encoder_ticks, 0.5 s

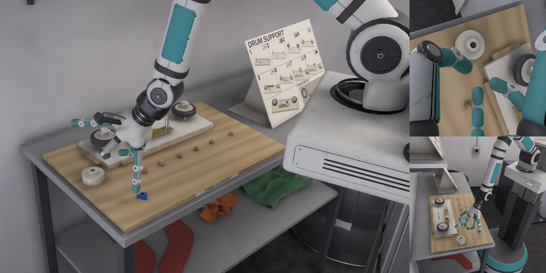R joints -4 49 117 -1 -21 99, 630 41 98, 57 4 -82, -4 -100 -8, 34, tips 0 -25 132, 112 -37 130, 15 20 133, -15 20 133, -112 -37 129. Torso joints 858. Base. Camera 43 900 748, 32 -81 -50, -91 -40 7
2004,2603,3382,2038,1810,3173,34,0,-25,132,112,-37,130,15,20,133,-15,20,133,-112,-37,129,858,0,0,2048

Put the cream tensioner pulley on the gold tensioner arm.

1993,2662,3185,2064,2149,3157,35,0,-24,132,112,-37,130,15,21,133,-15,21,133,-112,-37,129,858,0,0,2048
